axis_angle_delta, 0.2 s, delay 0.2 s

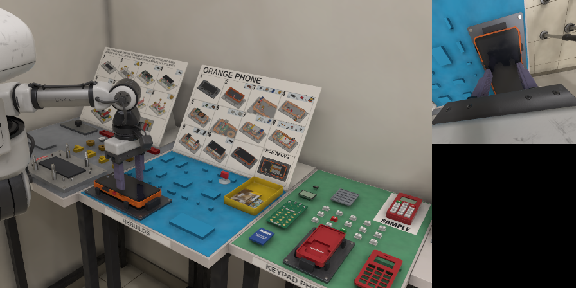R 606 74 55, 0 0 -100, -100 0 0, 54. Base. Camera -25 -634 550, 75 53 -39, 59 -81 3

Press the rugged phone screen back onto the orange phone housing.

position: 0.0 0.0 -0.8
base: 0.0 0.0 0.0
